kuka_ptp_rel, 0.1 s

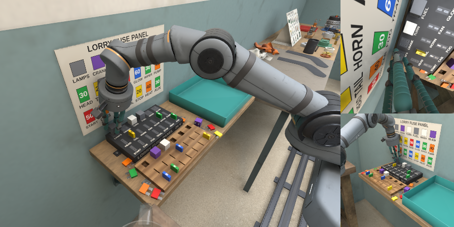R joints -15 -9 59 50 -25 64 40, 755 249 74, 31 1 -95, -46 -87 -16, 33. Torso joints 725. Base. Camera 265 519 542, 50 -62 -61, -76 -65 3

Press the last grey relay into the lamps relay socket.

PTP_REL {A1 0.10, A2 -0.13, A3 -0.15, A4 0.46, A5 0.08, A6 -0.38, A7 0.20}
GRIP(24.8)
